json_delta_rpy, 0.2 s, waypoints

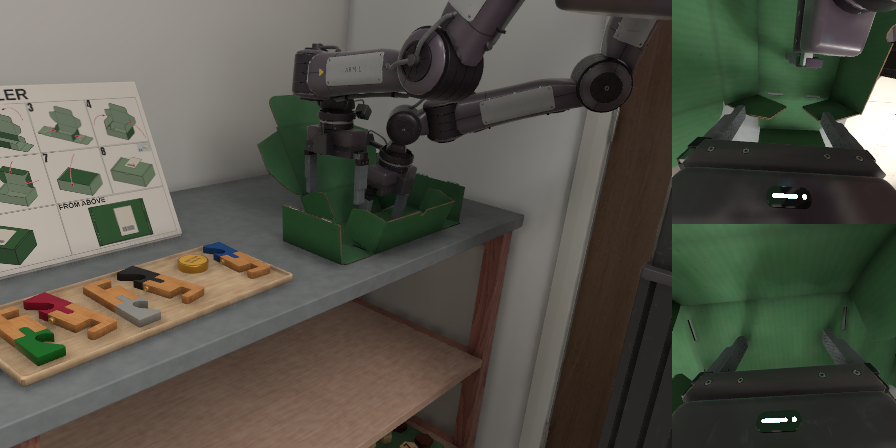R 475 -38 16, 17 0 -99, -1 -100 0, 110. L 489 99 96, -6 0 -100, -100 1 6, 110. Base. Camera -249 976 422, 60 -73 -32, -75 -66 8

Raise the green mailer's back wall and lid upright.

{"right": {"position": {"x": -1.0, "y": -0.9, "z": -13.5}, "rotation": {"roll": 0.1, "pitch": 0.0, "yaw": 0.0}}, "left": {"position": {"x": -18.8, "y": 1.8, "z": -0.8}, "rotation": {"roll": 0.2, "pitch": 3.6, "yaw": 0.0}}, "base": {"forward": 0.1, "left": 0.0, "turn_left": 0.0}}
